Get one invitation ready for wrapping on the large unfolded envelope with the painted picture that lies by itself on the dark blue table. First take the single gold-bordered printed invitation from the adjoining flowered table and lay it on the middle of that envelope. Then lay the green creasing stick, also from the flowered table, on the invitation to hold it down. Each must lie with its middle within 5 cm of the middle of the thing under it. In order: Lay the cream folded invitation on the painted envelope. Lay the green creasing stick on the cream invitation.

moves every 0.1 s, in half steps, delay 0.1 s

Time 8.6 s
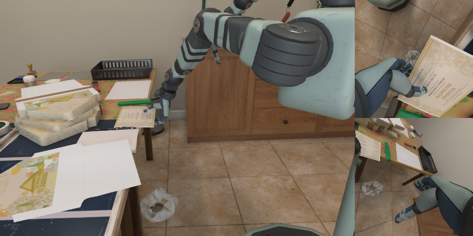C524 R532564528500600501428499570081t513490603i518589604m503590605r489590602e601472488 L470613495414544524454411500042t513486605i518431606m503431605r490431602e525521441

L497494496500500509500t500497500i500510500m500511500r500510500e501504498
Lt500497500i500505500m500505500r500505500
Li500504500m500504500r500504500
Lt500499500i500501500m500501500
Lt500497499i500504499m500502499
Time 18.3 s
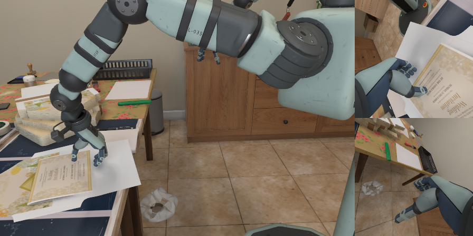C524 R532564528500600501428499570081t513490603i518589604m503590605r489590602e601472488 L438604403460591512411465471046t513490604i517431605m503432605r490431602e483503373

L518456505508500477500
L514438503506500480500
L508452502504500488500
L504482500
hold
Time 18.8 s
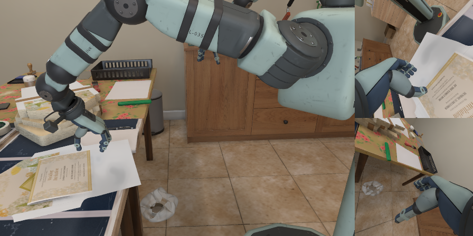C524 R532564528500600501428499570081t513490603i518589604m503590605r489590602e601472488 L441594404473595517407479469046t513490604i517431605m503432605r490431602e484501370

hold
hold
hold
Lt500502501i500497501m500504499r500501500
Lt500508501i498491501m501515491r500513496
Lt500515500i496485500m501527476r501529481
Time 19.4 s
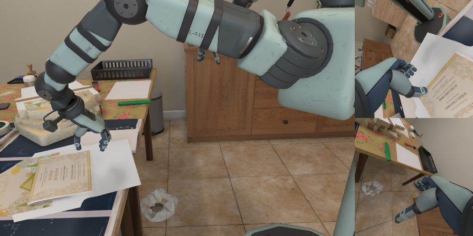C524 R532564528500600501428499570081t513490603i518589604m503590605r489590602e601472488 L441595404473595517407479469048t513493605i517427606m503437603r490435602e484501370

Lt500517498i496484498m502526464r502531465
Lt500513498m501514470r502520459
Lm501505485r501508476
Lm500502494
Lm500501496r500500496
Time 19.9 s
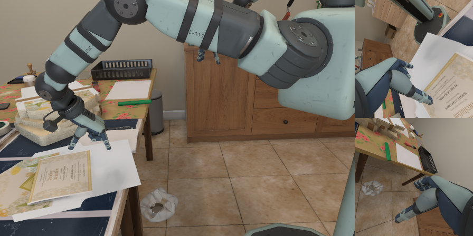C524 R532564528500600501428499570081t513490603i518589604m503590605r489590602e601472488 L441595404473595517407479470060t512511603i513412604m505463566r491467559e484501370

L503496504t500494501i499502500
L507490526504494500500t500491500i499505501
L510486550509488500500t500489496i500508499m500500499
L512480572512482502500t500489490i500508493
L516476587514478503500t500490488i500508489
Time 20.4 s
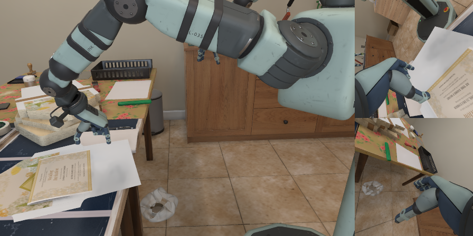C524 R532564528500600501428499570081t513490603i518589604m503590605r489590602e601472488 L442592416470593520411480459039t513496598i513424602m505463563r492466556e484501370

L517474597515474501500t500493491i500508487
L517474601517474502500t500495495i500503494
L517474601517474502500i500504496
L519472602519474503500i500501500r500500499
L519472602519474503500t500495499i501505498m500500498r500500498
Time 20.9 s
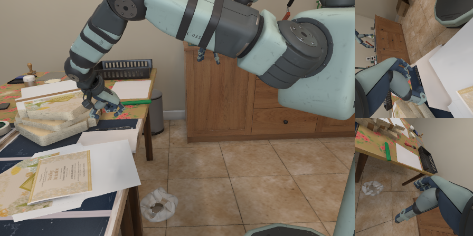C524 R532564528500600501428499570081t513490603i518589604m503590605r489590602e601472488 L445586441464590525423486438030t513489591i513431592m505463562r492466556e484500373

L517474601517474502500t500500499i500501499m501500500r500500499
L516474603517474502500t500497499i500501499m500501500
L518474604517474502500t500502500m500500501r500500501e499512540
L519472602519474503500
L517474601519474503500
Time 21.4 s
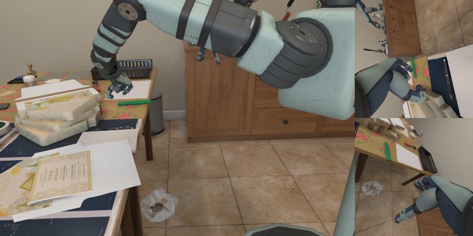C524 R532564528500600501428499570081t513490603i518589604m503590605r489590602e601472488 L449579469455585528440495420027t513488590i513433591m505464562r492466555e485501383

L517474601517474502500
L518474604516474504500
L518474604516474504500
L519474602517474502500
L517472601519474503500
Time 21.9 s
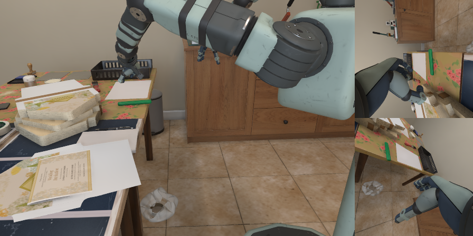C524 R532564528500600501428499570081t513490603i518589604m503590605r489590602e601472488 L453572500446579528464508407028t513489590i513433591m505463562r492466555e489503402

L517474601518474505500
L518476600517474502500
L517476597517474502500
L515476589514476503500
L513480574512480504500
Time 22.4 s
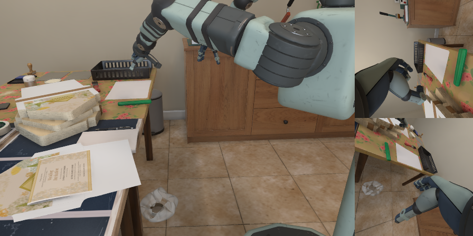C524 R532564528500600501428499570081t513490603i518589604m503590605r489590602e601472488 L456566524438574526484520403028t513489590i513433591m505463562r492466555e501512423

L511484557510484503500
L508488540508488502500
L505492521
L503498504502498501500
hold
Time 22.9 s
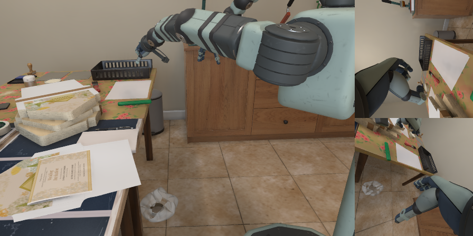C524 R532564528500600501428499570081t513490603i518589604m503590605r489590602e601472488 L457564535435572524492525404028t513489590i513433591m505463562r492466555e512521434

L501498494
hold
R501506498e497512505 L503504495e500516500
R501518498e497524505 L503516495e500528500
R501530498e498536504 L501530494e502540501
R499540497e496544503 L500540496e503548504
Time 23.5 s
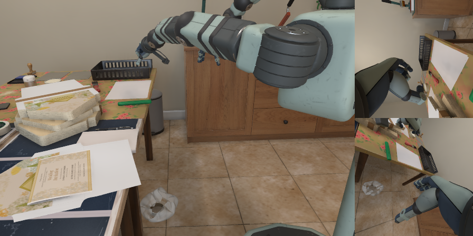C524 R532568528500600501428499570081t513490603i518589604m503590605r489590602e601476489 L457568534435572524492526404028t513489590i513433591m505463562r492466555e511525434

R499550497e493550505 L500550496e503556504
R501550498e493548505 L502550496e503554504
R501544498e494546503 L503544495e503550504
R502538496e497544501 L503538495e504546502
R502538496e497546501 L503538495e502548501
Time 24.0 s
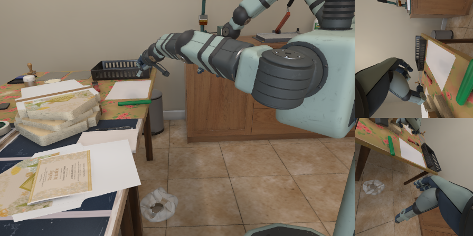C524 R532580528500600501428499570081t513490603i518589604m503590605r489590602e601488489 L457580534435572524492526404028t513489590i513433591m505463562r492466555e511537434

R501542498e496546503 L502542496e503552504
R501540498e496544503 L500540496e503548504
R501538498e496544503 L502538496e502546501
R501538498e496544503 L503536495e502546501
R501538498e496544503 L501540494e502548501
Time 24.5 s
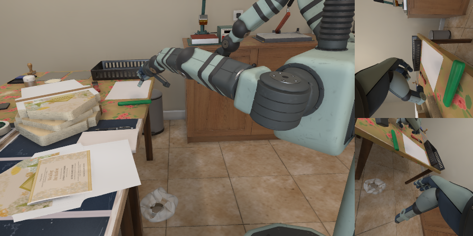C524 R532591528500600501428499570081t513490603i518589604m503590605r489590602e601499489 L457591535435572525492526404028t513489590i513433591m505463562r492466555e511549434

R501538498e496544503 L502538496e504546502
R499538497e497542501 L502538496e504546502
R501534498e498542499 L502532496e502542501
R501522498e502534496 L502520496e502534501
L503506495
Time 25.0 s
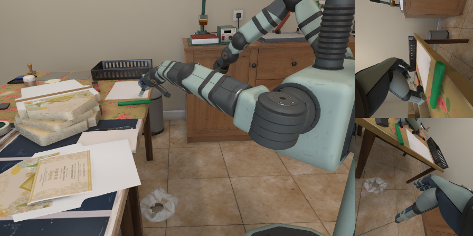C524 R532602528500600501428500570081t513490603i518589604m503590605r489590602e601509489 L457601534435572524492526404028t513489590i513433591m505463562r492466555e511559434

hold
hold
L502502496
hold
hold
